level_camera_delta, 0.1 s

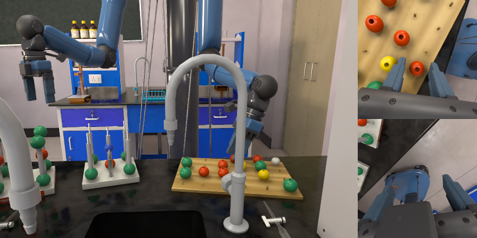R -463 133 846, 0 100 0, -86 0 50, 94. L 173 299 752, -37 93 -6, -16 0 99, 45. Base. Camera 1135, 0 24 97, 100 1 0

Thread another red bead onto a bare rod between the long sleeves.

R500500500 L500510500500500500480 B500500500
